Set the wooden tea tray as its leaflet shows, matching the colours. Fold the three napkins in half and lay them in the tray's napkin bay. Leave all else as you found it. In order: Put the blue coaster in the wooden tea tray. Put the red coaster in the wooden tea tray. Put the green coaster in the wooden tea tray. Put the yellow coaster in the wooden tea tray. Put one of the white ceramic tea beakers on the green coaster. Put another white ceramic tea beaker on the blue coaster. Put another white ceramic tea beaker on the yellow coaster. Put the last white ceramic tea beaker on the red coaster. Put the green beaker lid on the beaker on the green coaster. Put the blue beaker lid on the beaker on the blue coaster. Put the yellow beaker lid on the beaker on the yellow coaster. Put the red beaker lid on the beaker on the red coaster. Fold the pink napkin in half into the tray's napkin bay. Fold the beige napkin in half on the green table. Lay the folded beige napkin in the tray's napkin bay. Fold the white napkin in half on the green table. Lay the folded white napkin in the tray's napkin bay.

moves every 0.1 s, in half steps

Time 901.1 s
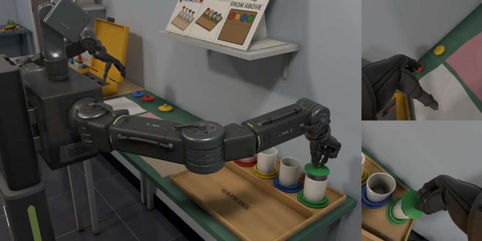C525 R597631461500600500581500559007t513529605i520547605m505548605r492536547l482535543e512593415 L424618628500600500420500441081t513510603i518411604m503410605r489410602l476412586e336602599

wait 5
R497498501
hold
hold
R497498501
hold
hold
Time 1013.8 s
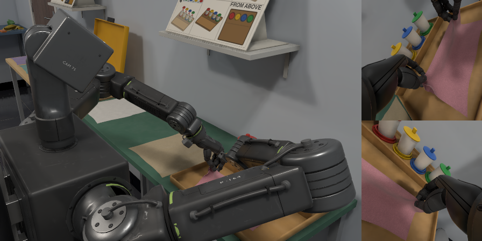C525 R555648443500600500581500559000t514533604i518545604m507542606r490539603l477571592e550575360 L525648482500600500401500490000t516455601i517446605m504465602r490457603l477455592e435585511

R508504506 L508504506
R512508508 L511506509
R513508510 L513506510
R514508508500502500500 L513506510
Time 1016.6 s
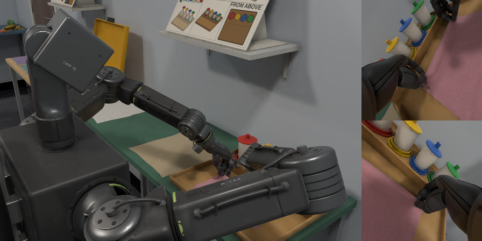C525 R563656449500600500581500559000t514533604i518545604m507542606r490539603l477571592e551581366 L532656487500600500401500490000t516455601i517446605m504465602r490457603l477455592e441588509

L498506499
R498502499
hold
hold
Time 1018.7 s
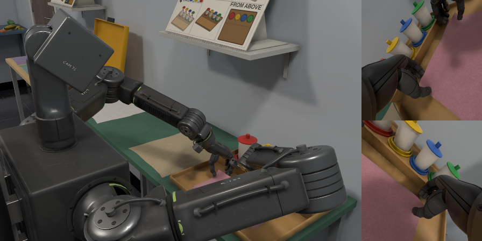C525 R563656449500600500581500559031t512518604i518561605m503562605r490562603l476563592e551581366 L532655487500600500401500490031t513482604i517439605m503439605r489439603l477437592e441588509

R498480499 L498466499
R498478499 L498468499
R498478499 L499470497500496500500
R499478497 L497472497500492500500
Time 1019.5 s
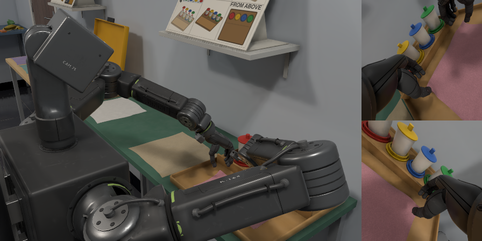C525 R563650449500600500581500559031t512518604i518561605m503562605r490562603l476563592e550578365 L532647487500600500402500481031t513482604i517439605m503439605r489439603l477437592e440584509

R493476495 L495478496500472500500
R492474494 L495478496500472500500e512484492
R490470493 L495478496500472500500e510478491
R489466491 L495478496502472501500e513480490
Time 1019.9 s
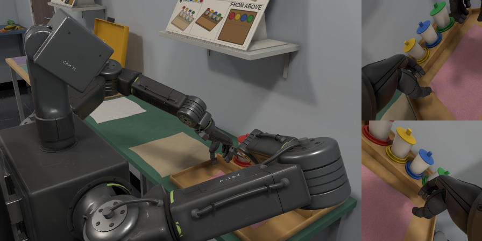C525 R562646449500600500581500559031t512518604i518561605m503562605r490562603l476563592e550576363 L531643487500600499406500465031t513482604i517439605m503439605r489439603l477437592e441581508

R487462490 L495478496502472501500
R485464489 L495476496502472501500
R487466490e494480493 L495478496500472500500
R489472491e494482493 L495480498501474498500
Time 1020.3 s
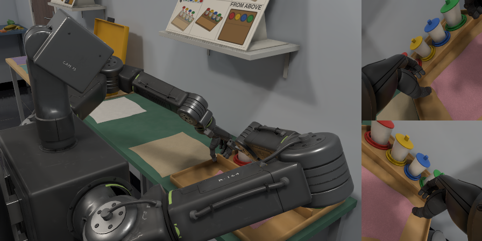C525 R560641447500600500581500559031t512518604i518561605m503562605r490562603l476563592e549573361 L531640486500600500413500451031t513482604i517439605m503439605r489439603l477437592e443579507

R490478493e495486496 L496482498501480498500
R492484494e497490497 L496486498500484500500
R495488498
hold
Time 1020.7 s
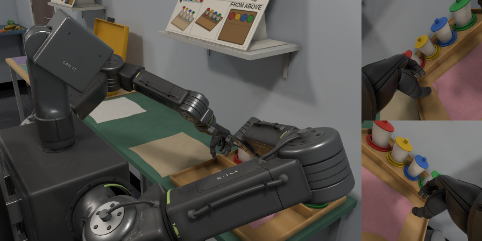C525 R559638446500600500581500559031t512518604i518561605m503562605r490562603l476563592e549570360 L530637486500600500418500442031t513482604i517439605m503439605r489439603l477437592e444577506

hold
hold
hold
B500502500
B500510500
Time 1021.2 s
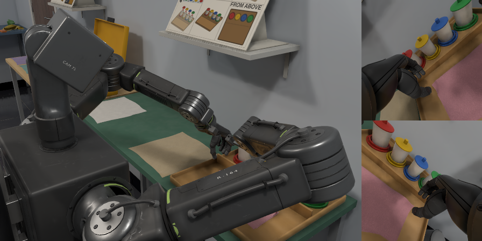C525 R559637446500600500581500559031t512518604i518561605m503562605r490562603l476563592e549570360 L530637486500600500419500442031t513482604i517439605m503439605r489439603l477437592e444577506

B500520500
B500531500
B501541500
B501549500
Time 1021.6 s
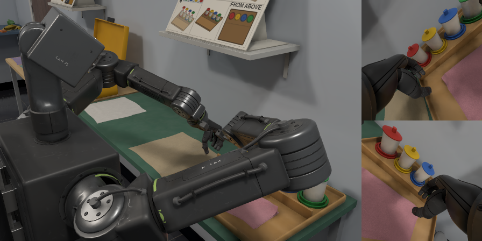C525 R552637456500600500581500559031t512518604i518561605m503562605r490562603l476563592e541570371 L523637496500600500419500442031t513482604i517439605m503439605r489439603l477437592e436577516

R497500501 B501556501
B500562501
B500565500
B501567500
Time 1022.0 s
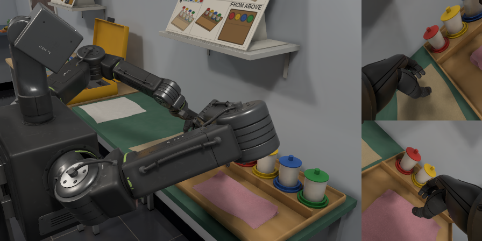C525 R537638478500600500581500559031t512518604i518561605m503562605r490562603l476563592e526570392 L508637517500600500419500441031t513482604i517439605m503439605r489439603l477437592e421577537

B501567500
B501566500
B500562501
B500557501
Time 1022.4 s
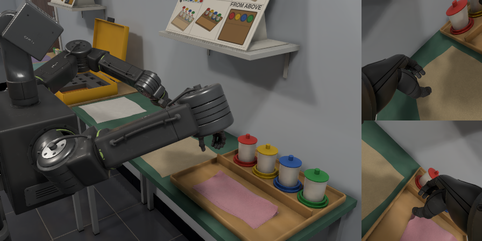C525 R520638501500600500581500559031t512518604i518561605m503562605r490562603l476563592e510570415 L491637541500600500419500441031t513482604i517439605m503439605r489439603l477437592e405577560

B501550500
B501542500
B500532500
B500522500
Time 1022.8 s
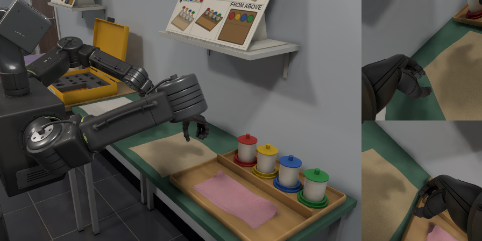C525 R509638517500600499581500559031t512518604i518561605m503562605r490562603l476563592e499570430 L480637557500600499419500441031t513482604i517439605m503439605r489439603l477437592e394577575

B500511500
hold
hold
hold
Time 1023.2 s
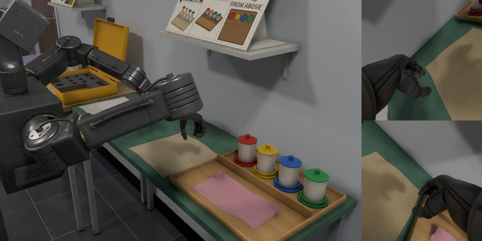C525 R508637519500600500581500559031t512518604i518561605m503562605r490562603l476563592e498570432 L479637558500600500419500441031t513482604i517439605m503439605r489439603l477437592e393577578

hold
R497500501t500499500i500501500l500501500 L497500501t500501500i500499500m500499500r500499500l500499500
R496508498t500493500i500506500m500506500r500506500l500506500 L496508498t500506500i500494500m500494500r500493500l500494500
R495522496t500489500i500511500m500511500r500511500l501510500 L498522495t500511500i500489500m500489500r500489500l500490500
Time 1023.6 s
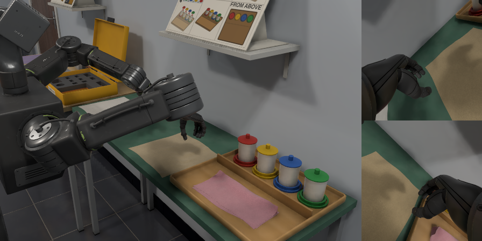C525 R508638519500600500581500559034t512517605i518563605m503563605r490563603l476565592e498570432 L479638558500600500419500441033t512484604i517438605m503438605r489437603l477435592e393577578

R494540493 L496540494
R492554494l500505499 L496554494
R490564493 L496564494
R490566493 L496566494l500499500
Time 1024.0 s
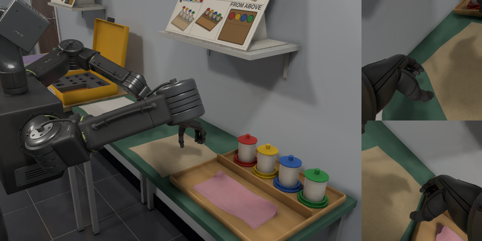C525 R507645518500600500581500559052t512507604i518572605m503572605r490572603l477573592e499574433 L479645557500600500419500441052t512493604i517428605m503428605r489428603l477427592e394581578

R493556492l500501500e506526511 L496558494e513528499
R494544493 L495546496
R495530496 L497532497
R497524497 L497524497
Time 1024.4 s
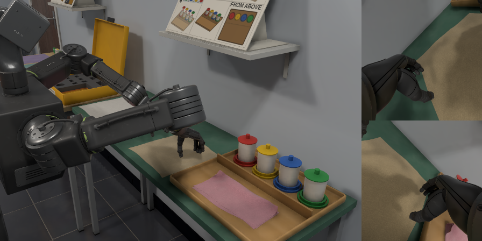C525 R506653517500600500581500559053t512507604i518572605m503572605r490572603l477575592e500578435 L478654557500600500419500441053t512493604i517428605m503428605r489428603l477426592e396585578

R496520498 L499520497
R498518499 L498518499
R498518499 L498516499
R499518497 L498516499
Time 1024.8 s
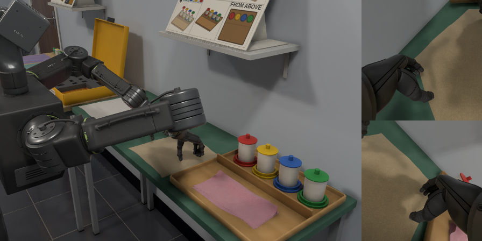C525 R506657517500600500581500559053t512507604i518572605m503572605r490572603l477574592e500580435 L478657557500600500419500441053t512493604i517428605m503428605r489428603l477426592e396587578

R499518497 L498518499
R498516499 L498518499
R498516499 L498518499
R498516499 L498516499
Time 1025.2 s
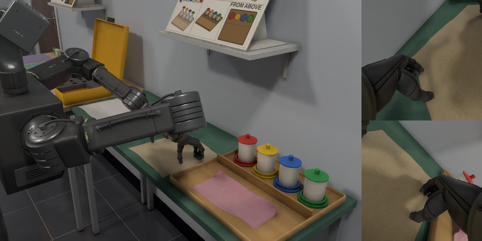C525 R506660517500600500581500559053t512507604i518572605m503572605r490572603l477574592e501582436 L478660557500600500419500441053t512493604i517428605m503428605r489428603l477426592e397589578

R498512499
hold
hold
hold
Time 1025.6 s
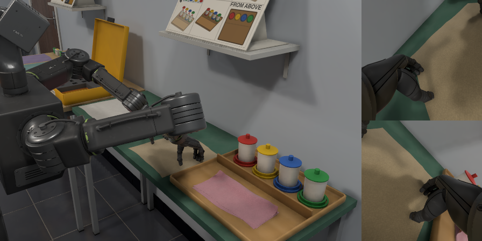C525 R506661517500600500581500559053t512507604i518572605m503572605r490572603l477574592e501583436 L478661557500600500419500441053t512493604i517428605m503428605r489428603l477426592e397590578

Rt500505500i500494500m500495500r500496500l500495500 Lt500494500i500505500m500505500r500505500l500506500
hold
Rt500505500r500496500 Ll500505500
Rt500505500i500495500m500495500r500495500l500496500 Lt500495500i500505500m500505500r500505500l500505500
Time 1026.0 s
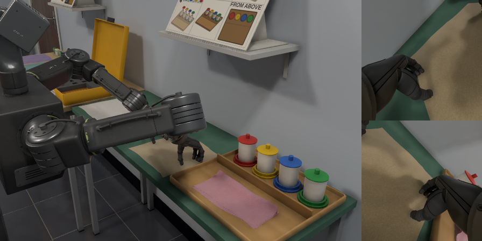C525 R506661517500600500581500559046t512510605i518566605m503571605r490568603l477569592e501583436 L478661557500600500419500441045t513489604i517432605m503430605r489433603l477432592e397590578

Ri500495500r500495500l500495500 Li500505500r500505500l500505500
Rt500504500i500495500m500495500r500495500 Lt500496500i500505500m500505500r500505500l500505500
Rt500504500i500495500m500495500r500494500l500496500 Lt500496500i500505500m500505500r500506500l500505500
Rt500505500i500496500r500494500l500495500 Lt500496500i500505500m500505500r500506500l500505500
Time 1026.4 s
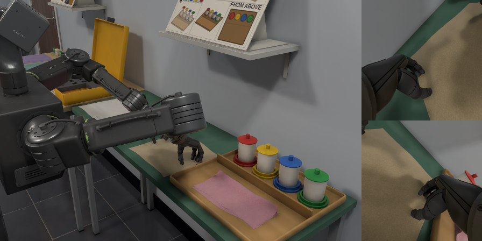C525 R506661517500600500581500559039t512513605i518560605m503569605r490562603l477564592e501583436 L478661557500600500419500441037t513484604i517435606m503433605r489440603l477438592e397590578

Ri500496500m500495500r500494500 Lt500496500i500505500m500505500r500506500l500505500
Rt500505500i500496500m500495500r500494500l500495500 Lt500496500i500506500m500505500r500506500l500505500
Rt500505500i500496500m500495500r500494500l500495500 Lt500496500i500506500m500505500r500506500l500505500
Rt500506500i500496500m500495500r500494500l500495500 Lt500496500i500507499m500505500r500506500l500505500
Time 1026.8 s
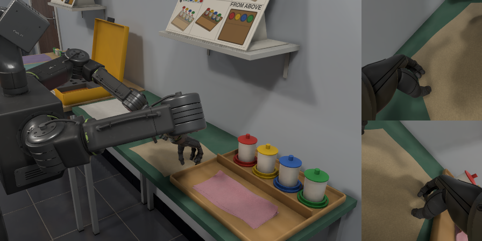C525 R506661517500600500581500559034t512515605i518556605m503566605r490555603l476558592e501583436 L478661557500600500419500441031t513481604i517436606m503439605r489446603l476444592e397590578

Rt500506500i500496500m500495500r500494499l500495500 Lt500496500i500502499m500505500r500506499l500505500
Rt501507500i500496500m500495500r500494499l500494500 Lt500496500m500505500r500506499l500505500
Rt501508499i500495500m500494500r500494500l500494500 Lt500495500m500505500r500506500l501505500
Rt501509499i500495500m500495500l501494500 Lt500495500m500505500r500505500l501505500
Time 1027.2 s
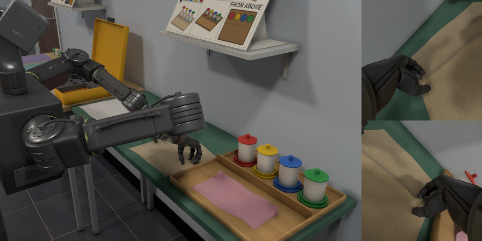C525 R506661517500600500581500559027t512517605i518552605m503561605r490548602l476551592e501583436 L478661557500600500419500441024t513478605i517438605m503443605r489453602l476450592e397590578

Rt500504499i500495500m500494500r500495500l501494500 Lt500494500m500505500r500505500l500505500
Ri500494500m500494500r500494500l500494500 Lt500493499m500506499r500505500l500505500
Ri500493500m500494500l500494500 L498504499t500497499m500506499r500505500l500505500
Rt500499500i500492499m500494499r500495500l500494500 Lm500505500r500504500l500505500
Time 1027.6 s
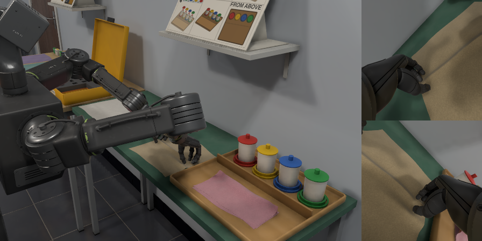C525 R506661517500600500581500559017t512521604i518549607m503553606r490541603l476543592e501583436 L478661557500600500419500441020t512476605i517438605m503450605r489460602l477457592e397590578

Ri500497498m500494499 Lm500504500l500504500
Rm500494500 Lm500505500
Ri500500499 Lm500505500
Rm500495500r500499500 Lm500505500
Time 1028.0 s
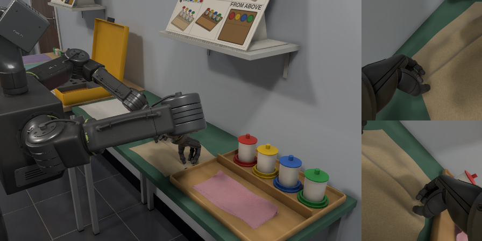C525 R506661517500600500581500559014t513521604i518547605m503548605r490539602l477540592e501583436 L478661557500600500419500441017t513476605i517438605m503454605r489462602l476460592e397590578

Rm500494500 Lt500494499i500502500m500501499r500493500l500497500
Rt500503500m500498500r500501500 Lt501483495i500508499m501504498r500490500l500490500
Rt501514497i499494498m501497498l500502500 Lt503474489i500514497m501507496
Rt502525492i499488495m501494496 Lt503474488i500516496m501508497l500494500
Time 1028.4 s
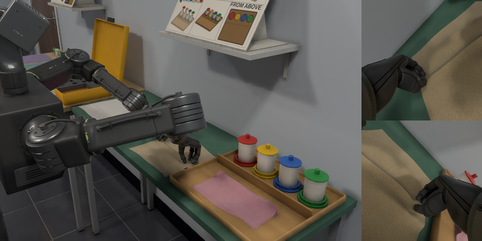C525 R506661517500600500581500559004t513528603i517544605m503545605r490539602l477541592e501583436 L478661557500600500419500441000t514457598i517446604m504458603r489452602l476451592e397590578

Rt503530488i499484493m501491496l500501500 Lt502484491i500513496r501500500l500499500
Lt501492496m500505498r500502500l500502500
Ri499486494r500499500l500499500 Lt498516508i500497502m499497503l500503500
Rt504522489i502484493m501494497r500498500l500498500 Lt498513508i500500502m499500503r500505500l500506500
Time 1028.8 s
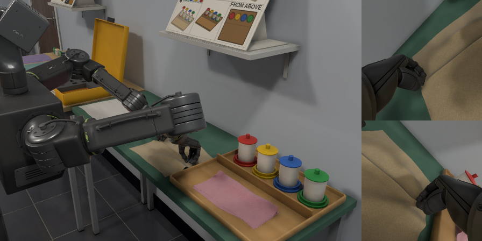C525 R506661517500600500581500559000t512534602i517543605m503541604r490539603l477541592e501583436 L478661557500600500419500441000t514457600i518448604m504461604r489454602l476453592e397590578

Rt504523489i501483493 Lt498510507m500500503r500505500l501506500
Rm500493497 Lt499502503i500502501m500502501r500505500l501506500
L498500499t499498501i500504500r500505500
Rt504523489i498483493m500492497 Lt499496500i500505500
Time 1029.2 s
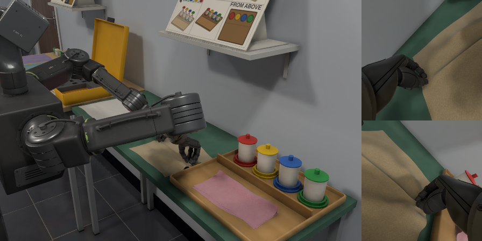C525 R506661517500600500581500559000t512534602i517542605m503541604r490538603l476540592e501583436 L478661557500600500419500441000t514463605i518449605m503461606r489459602l477459592e397590578

Li500506500
Rt504524488i498483492m501492496 Li500505500
R498500499t504525488i497483492m500491496 Li500506499
Li500507498
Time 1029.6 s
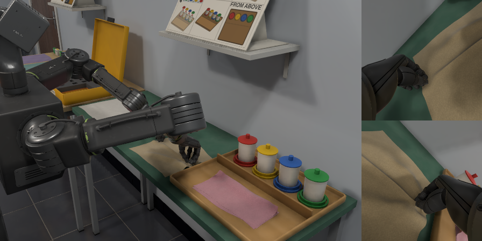C525 R506661517500600500581500559000t512534603i518541605m502539605r490538603l476540592e501583436 L478661557500600500419500441000t514462605i518453606m503461606r490462602l477460592e397590578

Rt504525487 Li500508498
Rt504526487i497482491m502491496
Ri497483491r500501500 L499500497t499499499i499505499m500497499r500497500l500497500
R499502497t502515494i499493497m501500499r499508501l498507502 L499496497t499507499i499498500m500491500r500492500l499490501
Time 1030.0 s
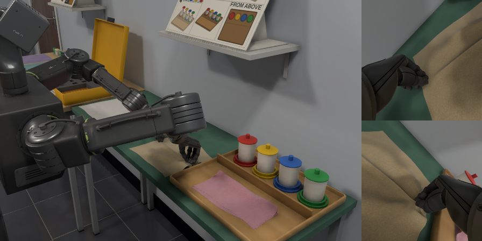C525 R506661517500600500581500559000t513535603i518541605m505540606r490538602l476540592e501583436 L478661557500600500419500441000t513463605i519455606m503461605r490461602l477460592e397590578

Rt500491501i500517503m498519501r498520502l497522502 L499490497t499513497i499491499m500487500r499484501l500486500
R499504497t500471502i500533501m499533500r498532501l499532500 L500484500t499520497i499485498m500483501r500483500l499483500
R501504498t500466501i499529500m499531500r499530499l501527498 L500482500t500519499i500483499m500485500r500483500l500485499
Rt500473500i498528498m500523498r501519498 L500486500t500518501i500481500m500485500r501484499l500484500
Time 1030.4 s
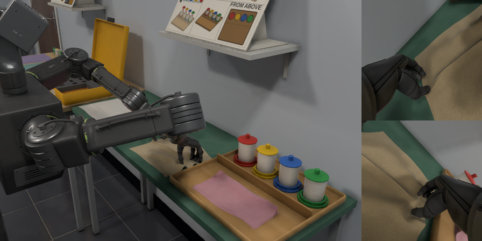C525 R505661517500600500581500559044t513509605i518563606m503569606r488571604l475571593e501583436 L478659557500600500419500441029t512483603i517440605m503442605r489441603l476439592e397589578

Rt500488499i497525495m500517497r502509498l502508498 L500492500t500517501i500482500m500484500r500483500l500482499
Rt500497500i497522495m500513497l502504499 Lt500512501i500487500m500484500r500486500l501486499
Ri498516496m500510498l502503499
Ri501498501m500502500
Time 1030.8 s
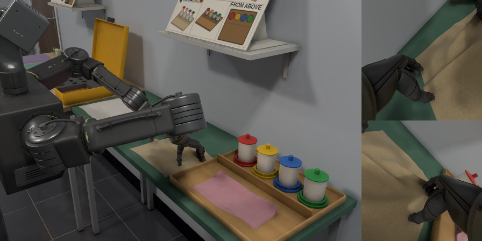C525 R506661517500600500581501559069t513503605i515584602m503584603r489576602l477577591e501583436 L478658557500600500419500441059t512497604i518425606m503425605r489425603l477423591e396588578

Ri502494503m500496502 Ll500499500
Ri502492504m500493503
R498502499t500504500i501491502m500497502r500496500l500497501
Rt500512500i500489501m500496501l500496501
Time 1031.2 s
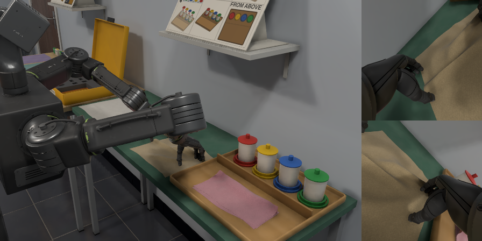C525 R506661517500600500581500559061t513504605i517575605m503580605r490574602l477576592e501583436 L478658557500600500419500441060t512497604i518425606m503424605r489424602l477423591e396588578

Rt501521498i500487499m500493500
Rt501524497i500486499m500491500r500498500
Rt501517498i500490499m500492500r500496500l500497500
Rt500507499i500493500m500491500r500491500l500492500
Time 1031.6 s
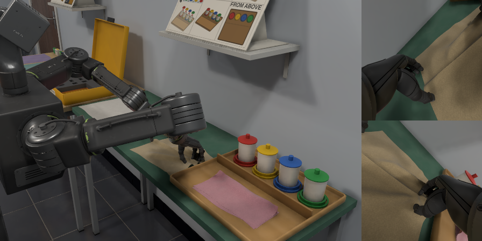C525 R506661517500600500581500559032t514524603i517562605m503576605r490571602l477572592e501583436 L478658557500600500419500441060t512497604i518425606m503424605r489424602l477423591e396588578

Rt499499500m500490500r500489500l500490500
Rt499496501i500498500m500491500
Rt499496501r500495500l500495500
Rt500496501m500496500r500497500
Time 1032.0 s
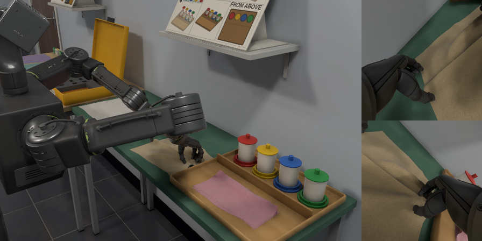C525 R506661517500600500581500559031t513521604i517560605m503569605r490560602l477561592e501583436 L478658557500600500419500441060t512497604i518425606m503424605r489424602l477423591e396588578

Rt500497501l500498500
Ri500499500
Rt500497500r500499500
Rr500499500l500499500
hold
R496502498
R496496498
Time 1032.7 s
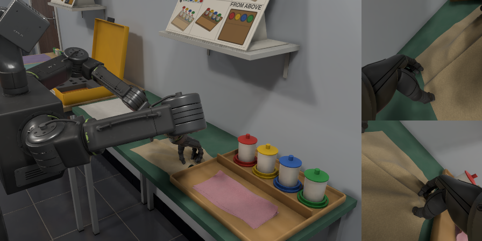C525 R506661517500600500581500559033t513519604i517560605m503569605r490558602l477560592e501583436 L478658557500600500419500441060t512497604i518425606m503424605r489424602l477423591e396588578

R496488498
R496480498
R498474499t500496500i500505500m500498500r500507500l500507500
R498474499t500490500i500511500m500504500r500510500l500513500
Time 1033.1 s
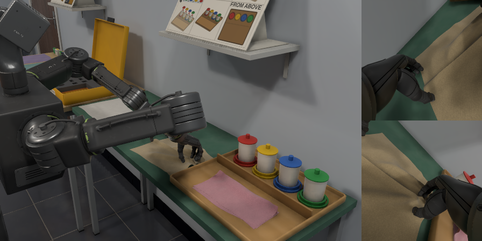C525 R506659517500600500581500559032t513518604i517560605m503566605r490558602l477560592e501582436 L478658557500600500419500441060t512497604i518425606m503424605r489424602l477423591e396588578

R499474497t500485500i500515500m500510500r500516500l500516499
hold
Rt500493500r500508500
R498494499l500502499
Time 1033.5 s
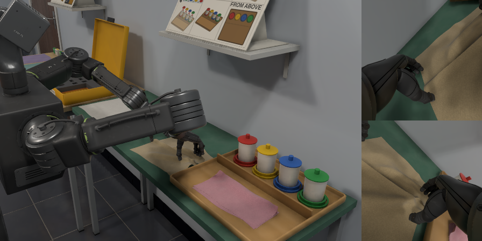C525 R506656517500600500581500559059t513504604i517575605m503575605r490574602l477577591e500580435 L478658557500600500419500441060t512497604i518425606m503424605r489424602l477423591e396588578

Rr500502500
hold
hold
hold
R493500492
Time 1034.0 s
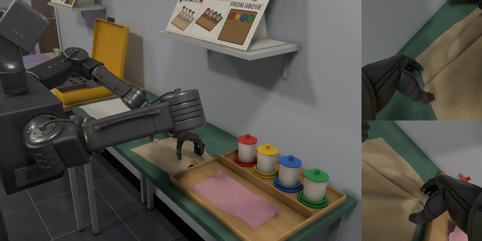C525 R506656517500600500581500559060t512503604i517575605m503575605r489576602l477575592e500580435 L478658557500600500419500441060t512497604i518425606m503424605r489424602l477423591e396588578

R482500486
R472502474
R464504468e501494483
R460504467
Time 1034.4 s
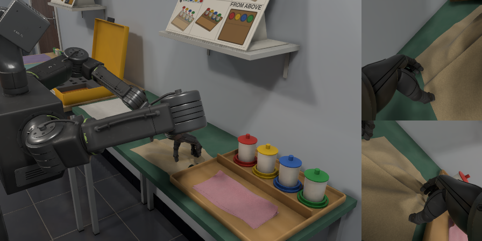C525 R502656514500600500581500559060t512503604i517575605m503575605r489576602l477575592e501580433 L478658557500600500419500441060t512497604i518425606m503424605r489424602l477423591e396588578

R460506467
R469506475
R480508482500500500500
R487512490
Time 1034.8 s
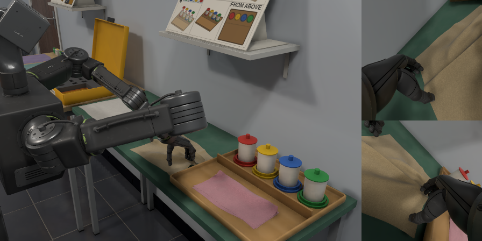C525 R497657510500600500581500559060t512503604i517575605m503575605r489576602l477575592e501580431 L478658557500600500419500441060t512497604i518425606m503424605r489424602l477423591e396588578

R492514494
R495516498
R496516498
R497514497
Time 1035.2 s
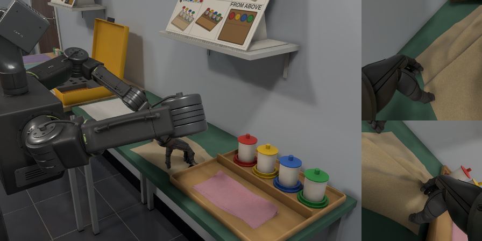C525 R496660509500600500581500559060t512503604i517575605m503575605r489576602l477575592e501582431 L478658557500600500419500441060t512497604i518425606m503424605r489424602l477423591e396588578

R495510496
R492506494
R489504491
R485502489
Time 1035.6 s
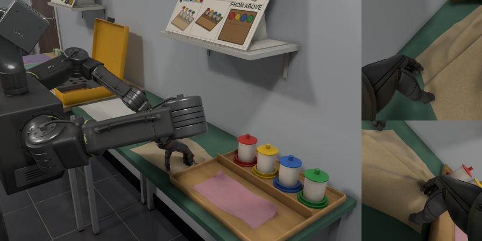C525 R496661508500600500581500559060t512503604i517575605m503576605r489576602l477575592e501583431 L478658557500600500419500441060t512497604i518425606m503424605r489424602l477423591e396588578

R483500488
R483500488
R483500488
R483500488
